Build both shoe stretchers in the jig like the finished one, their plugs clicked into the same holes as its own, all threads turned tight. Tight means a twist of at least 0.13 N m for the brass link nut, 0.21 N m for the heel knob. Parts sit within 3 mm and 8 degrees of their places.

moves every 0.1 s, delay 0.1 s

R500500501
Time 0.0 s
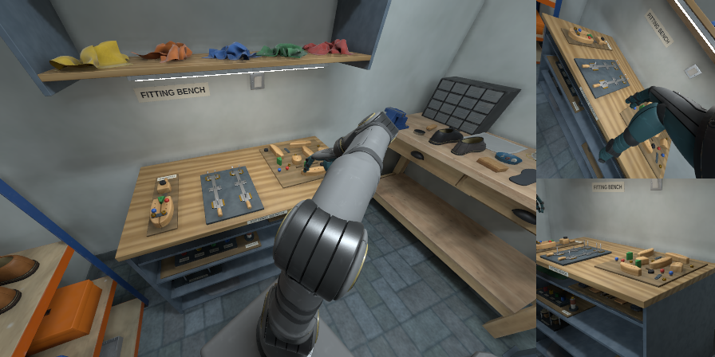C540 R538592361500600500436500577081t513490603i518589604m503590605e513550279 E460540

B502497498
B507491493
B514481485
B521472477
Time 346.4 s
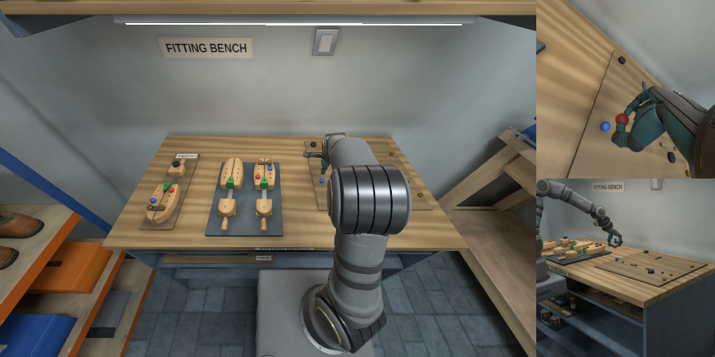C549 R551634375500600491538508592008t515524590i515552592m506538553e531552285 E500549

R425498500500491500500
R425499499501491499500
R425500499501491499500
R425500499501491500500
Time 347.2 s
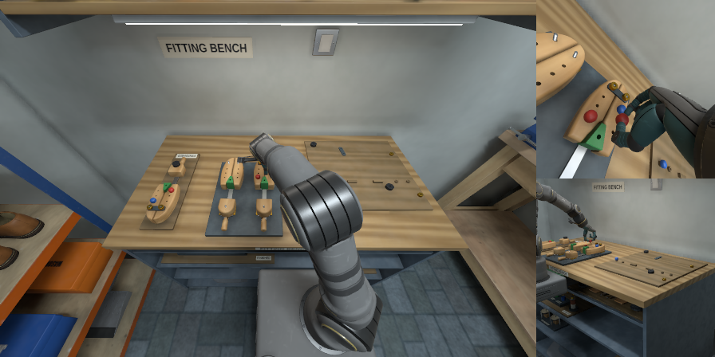C549 R495633375503600494517506598008t515524590i515552592m506538553e516554283 E500549

R426503499503491502500
R428504499503491502500
R435506499503492502500
R447507500503494502500
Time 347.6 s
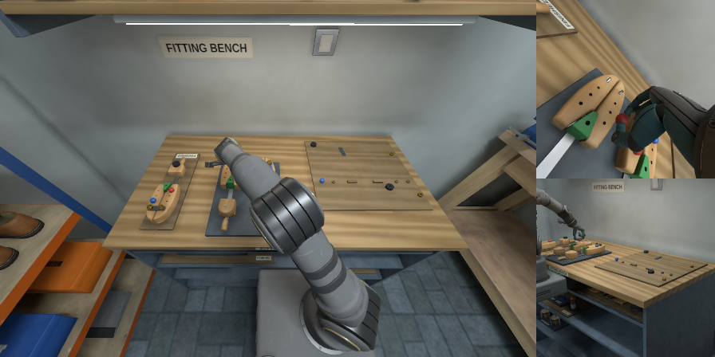C549 R468635375502600498506502600008t515524590i515552592m506538553e506560284 E500549

R465510499502496502500
R482510500
R494507500501499501500
hold
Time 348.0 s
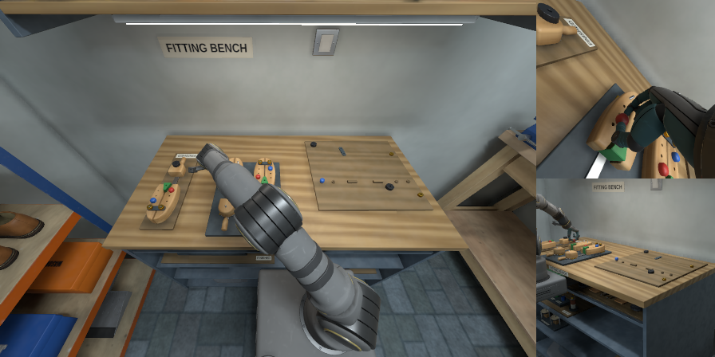C549 R455638375501600500502500600008t515524590i515552592m506538553e499566286 E500549

hold
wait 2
R501500501
R502501500
R502502499499499501500
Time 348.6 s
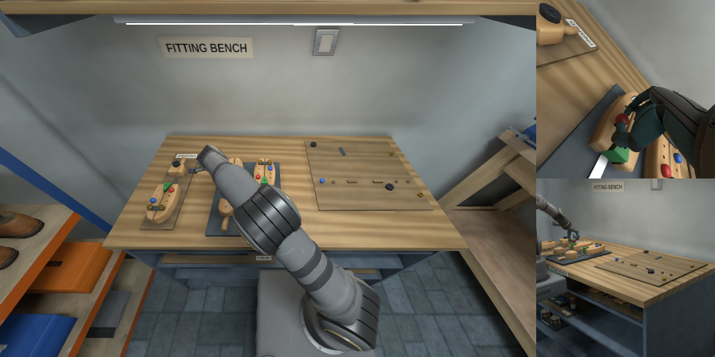C549 R455639375501600501501499600008t515524590i515552592m506538553e499567286 E500549

R503503498
R502503499
R502503500
R501502499
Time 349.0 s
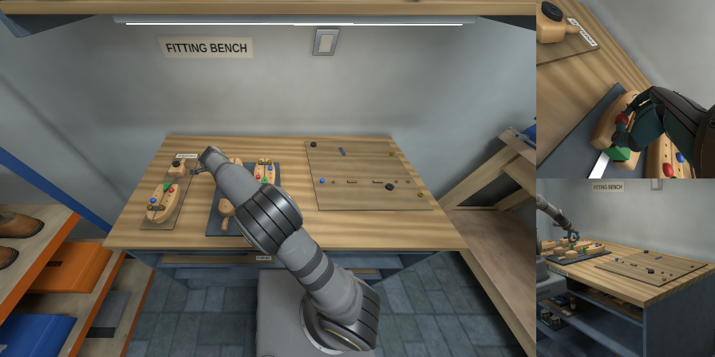C549 R456640374500600500501500600008t515524590i515552592m506538553e499566286 E500549

hold
R502501500t499506498
R502501502
R501500502
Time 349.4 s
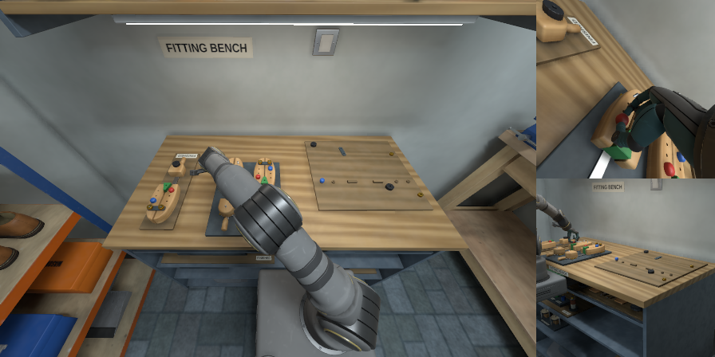C549 R456641374500600500501500600008t515524591i515552592m506538553e499566286 E500549

R500500502
R500500501
R500501500
R501501500
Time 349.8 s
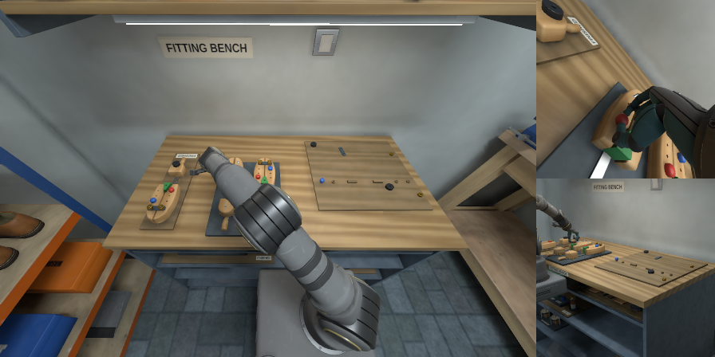C549 R456641374500600500501500600008t514524591i515552592m506538553e499567287 E500549

hold
R502500500
hold
hold
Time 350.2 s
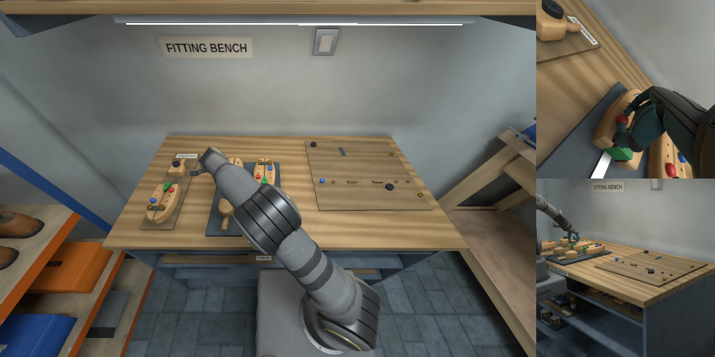C549 R456641374500600500501500600008t514524591i515552592m506538553e499567286 E500549

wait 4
R502499501
hold
hold
Rt502512494i503488494m500500501
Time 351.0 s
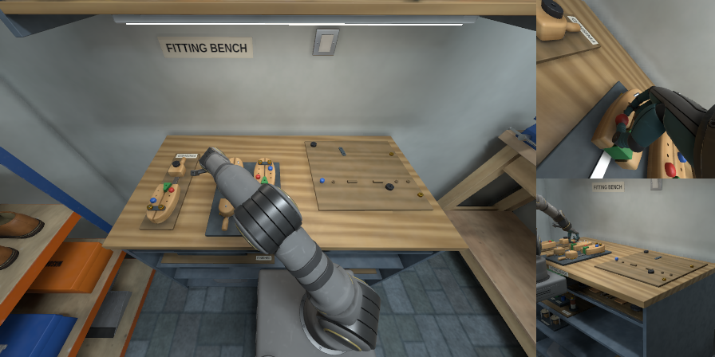C549 R456641374500600500501500600008t514524591i515552592m506538553e499566286 E500549

Rt503519489i504482489
R501500500t503522487i503480486
R501501500t503523486i502479485m500500499
R501502500
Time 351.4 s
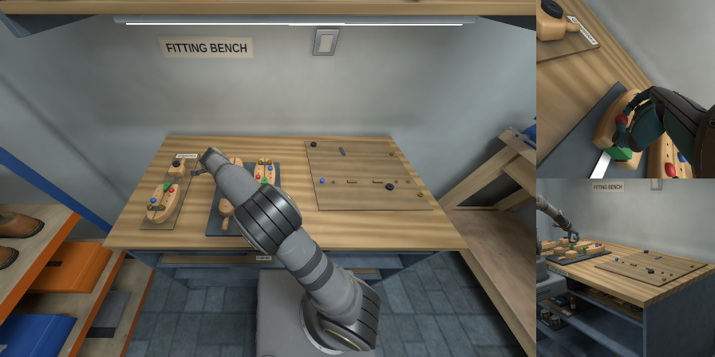C549 R456641374500600500501500600007t514524591i516551592m506538554e499566286 E500549

R501503500
R501504500
R501505501
R501507501
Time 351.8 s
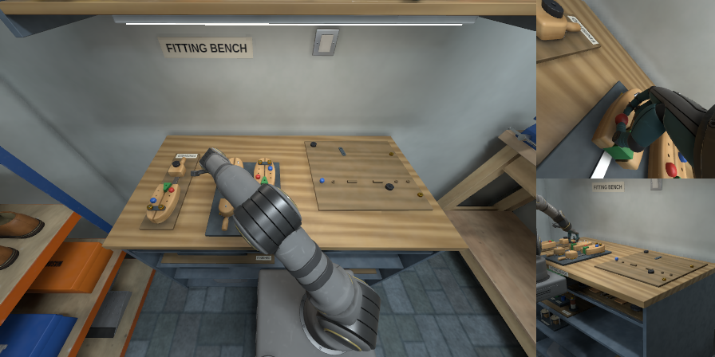C549 R456642374500600500500500600007t514525591i516552592m506538553e499567287 E500549

R501508501
R501510501
R501511501
R502512501
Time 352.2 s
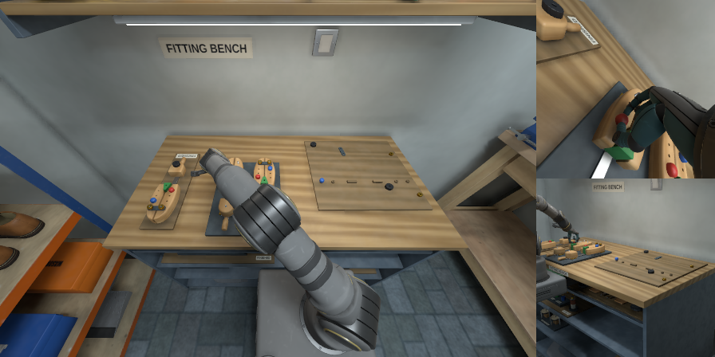C549 R455642375499600500500500600007t514525591i516552592m506538553e498567287 E500549

hold
R502512501
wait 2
R502508501t503519490i504481488
R502504501t503516492i503483490
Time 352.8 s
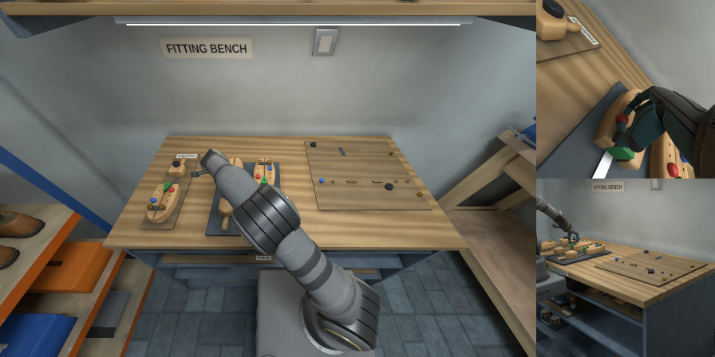C549 R455642375499600501500499600007t514525590i515552592m506538553e498567287 E500549

R502501501t502513494i503485492
R502499501t502512494i503486493
R502497501t501511495i502488494
Rt501510495
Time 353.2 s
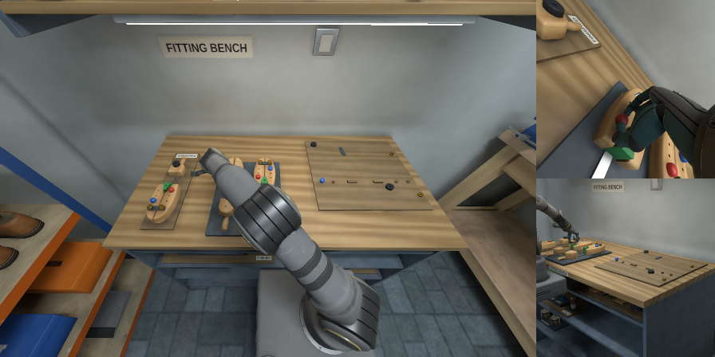C549 R456642374500600500500500600007t514525591i515552592m506538553e499567286 E500549

R501497501t501510496i502489495
Rt501509496i502490495
hold
hold
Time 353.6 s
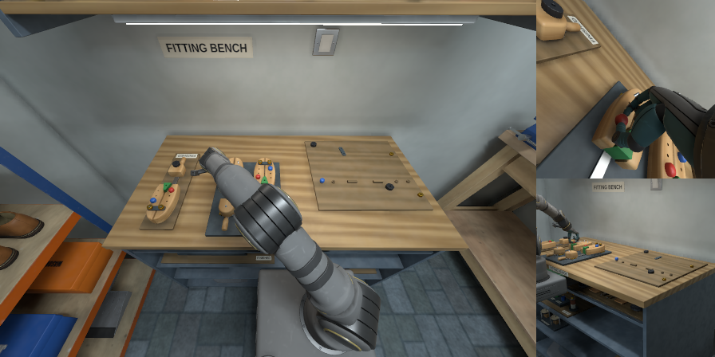C549 R456641374500600500501500600008t514524591i515551593m506538553e499566286 E500549

Rt500507497i501493496
Rt500502499i500497499
R501498500t500499500i500501500
Rt500498500
R501499500t500498500i500503500
Rt499495500i499508500m500499503
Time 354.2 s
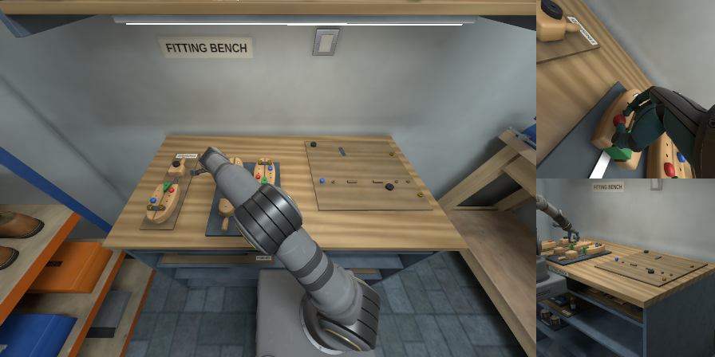C549 R456641374500600500501500600009t514523591i515552593m506538553e499566286 E500549

Rt500495500i499508499m500500505
Rt500497500m500500505
Rm500500505
Rm500500505
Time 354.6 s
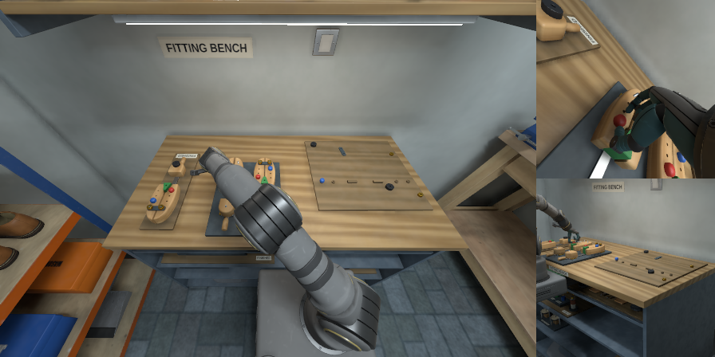C549 R456641374500600500501500600018t514518591i514560592m506537558e499566286 E500549

hold
hold
R501498500
R501496500
R502493501
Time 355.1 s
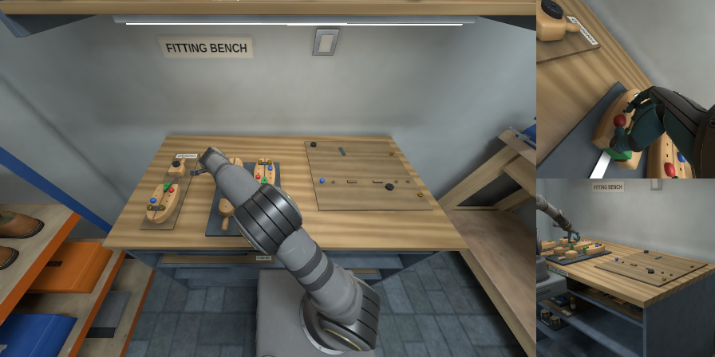C549 R456641374500600500501500600018t514518591i514561592m506537562e499566286 E500549

R506490502500501501500
R512488504500504502500
R525489509500508503500
R539490514500512505500
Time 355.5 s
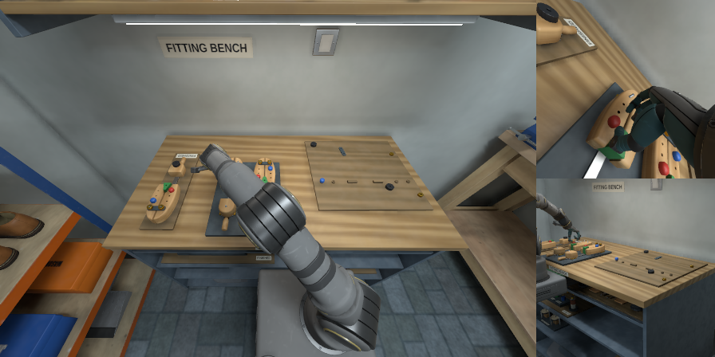C549 R458638375499600500502500600018t514518591i514561592m506537562e500565286 E500549

R555493520501516507500
R565494523502519508500
R570496525502521508500
R572498525502522509500
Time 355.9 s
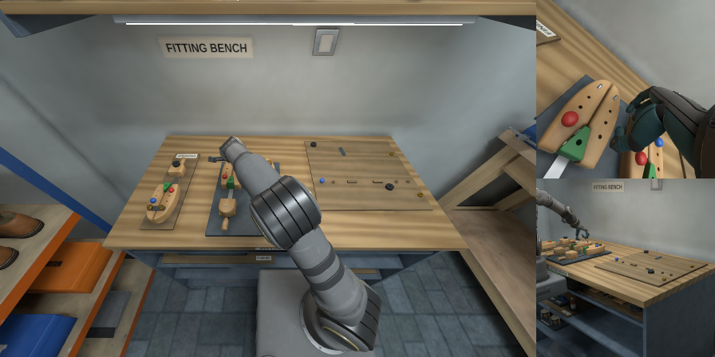C549 R475635381491600502520500598018t514518591i514561592m506537562e506561286 E500549

R573499525503522509500
R572500525504522508500
R572500525505522508500
R571501524505522508500
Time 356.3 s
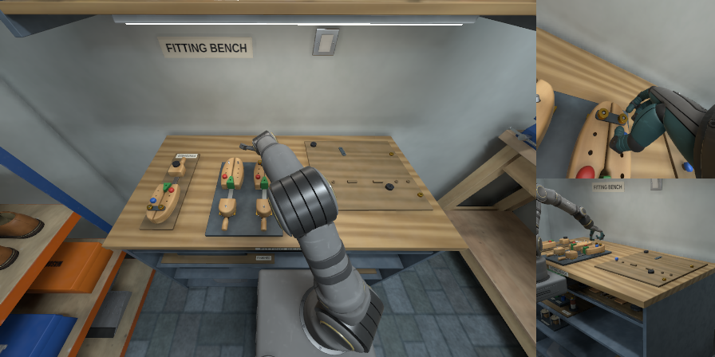C549 R500634390482598509546500589018t514518591i514561592m506537562e512559290 E500549

R572502524506521507500
R571502524506521506500
R571504524507521506500
R571504525507522506500
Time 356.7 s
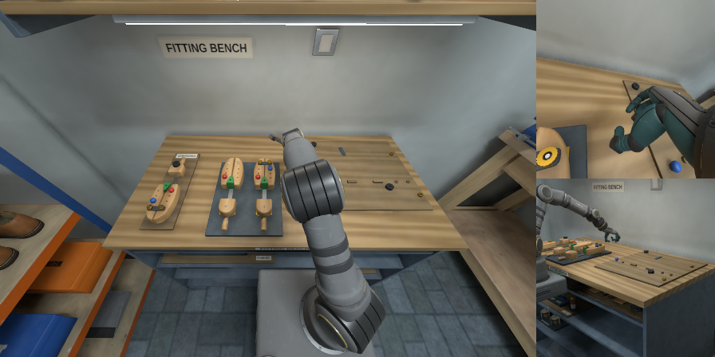C549 R526635399477595521569500573018t514518591i514561592m506537562e517561296 E500549

R571505524508522506500
R570506524508522505500
R570508524508522504500
R569509524508522503500
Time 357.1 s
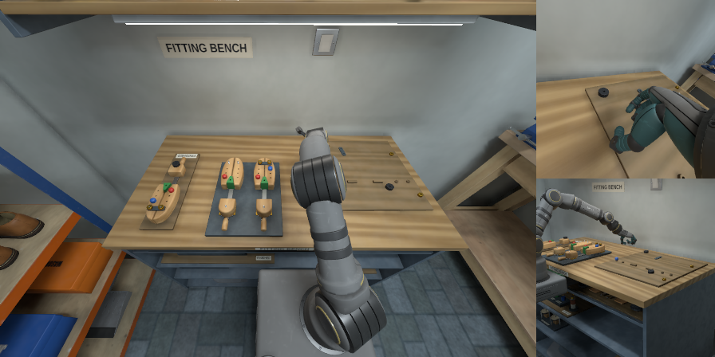C549 R552637409478590537586501551018t514518591i514561592m506537562e522567305 E500549

R569512524509521503500
R566514523509521502500
R560517520509519502500
R548519517507515501500
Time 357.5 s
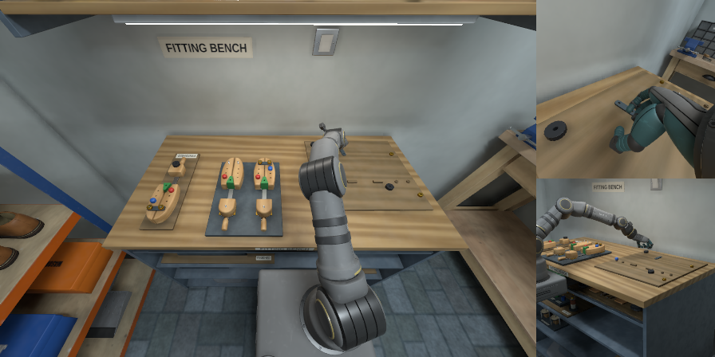C549 R578641418486585551597501526018t514518591i514561592m506537562e529579316 E500549

R532519512505510500500
R518516507503506500500
R507510502
hold
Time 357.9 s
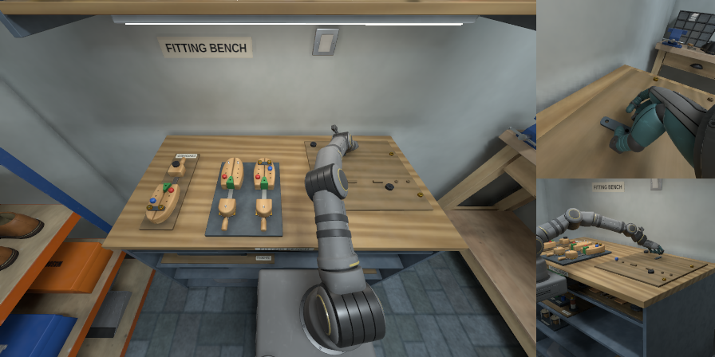C549 R591647423493581558599500511018t514518591i514561592m506537562e535591322 E500549

hold
hold
hold
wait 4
R499503504
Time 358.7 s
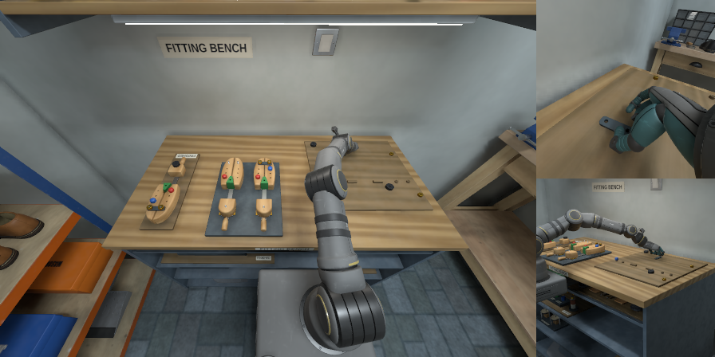C549 R592648423494581558599500510018t514518591i514561592m506537562e535592323 E500549

R499506508
R499511510
R499512508
R499512505
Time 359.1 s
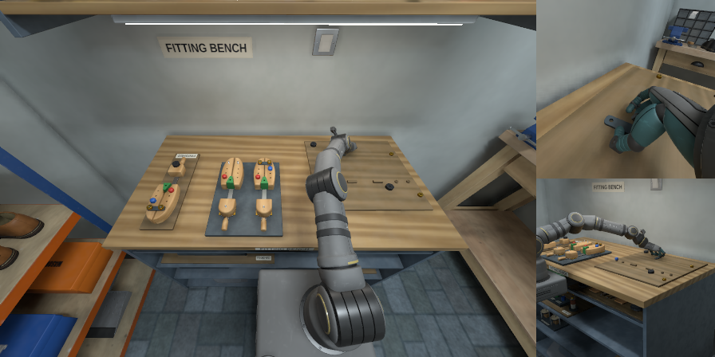C549 R592651426494581558599500510018t514518591i514561592m506537562e537595324 E500549

R499509502
hold
hold
Rt500503500i500497500
Rt500505500i500495500
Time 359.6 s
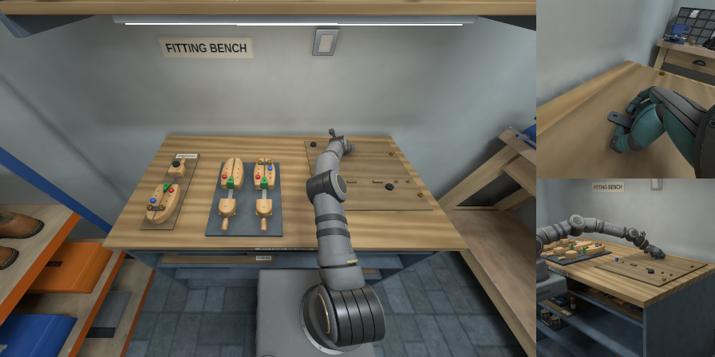C549 R591654427494581558599500510018t514518591i514561591m506537562e537599325 E500549

hold
Ri500495500
Ri501495500
Rt500503500i501495500
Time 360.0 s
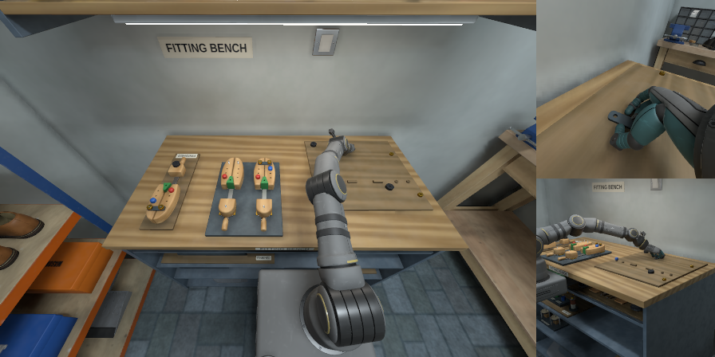C549 R591654427494581558599500510011t515522591i514555592m506537562e537599325 E500549

Ri501495500
Rt500504499i500495500
Ri499500500
Rt499501499i500499499
Rt500503498i501496498m500499498
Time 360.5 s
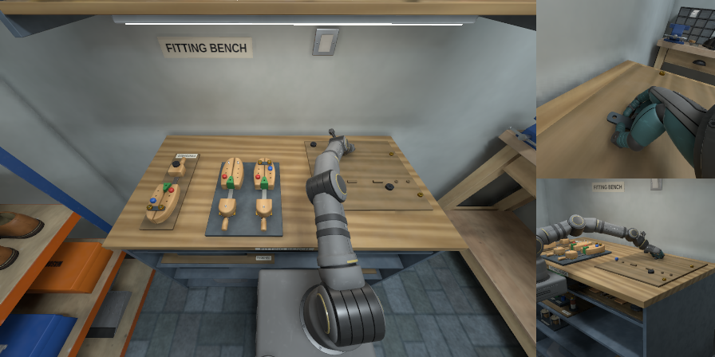C549 R591654427494581558599500510007t515524591i515550592m506537562e537599325 E500549

Rt500505498i501494497m500500497
R501502500
R501501500m500500497
hold
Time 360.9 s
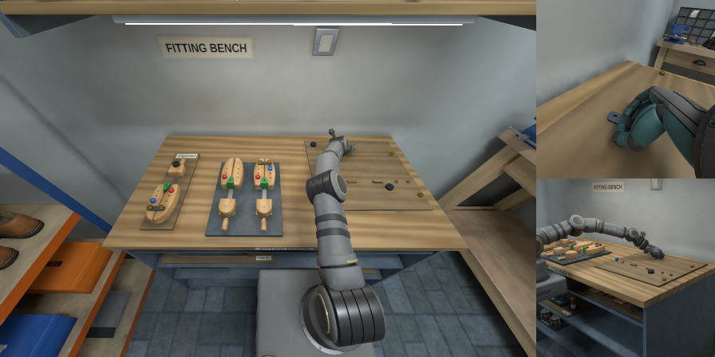C549 R591654427494581558599500510007t515524591i515551591m506537559e537599325 E500549

Rm500500497
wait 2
R501501499499499499500m500500498
R501501498498498499500
R500502497497496499500
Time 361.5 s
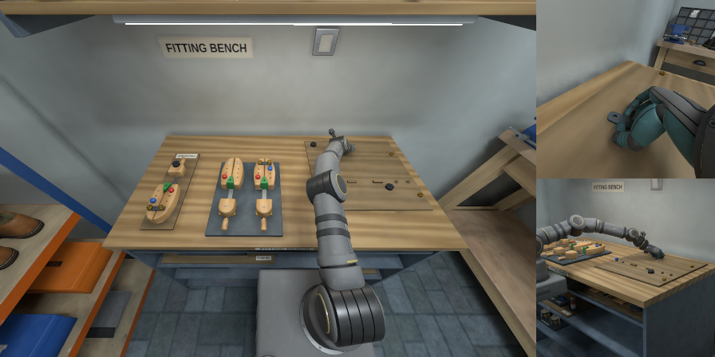C549 R591654427494581558599500511007t515524591i515551591m506537556e538599325 E500549

R500502495495494499500m500501498
R499502494492491499500
R498503492490488498500
R497503491488485497500
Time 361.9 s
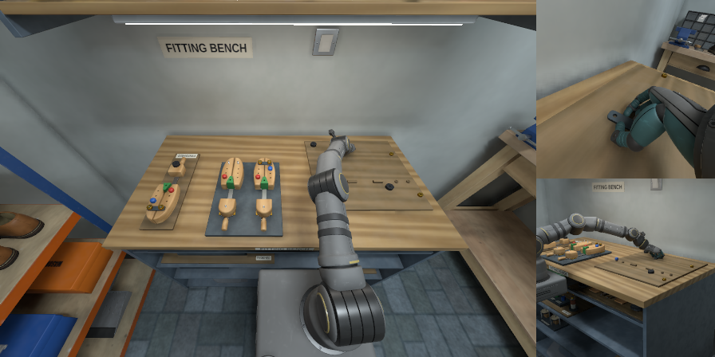C549 R591654425491584553598499518007t516524591i515550591m506538553e539596324 E500549

R497504490488484497500
R496504490487484496500
R497504490488485496500
R496504490488485495500
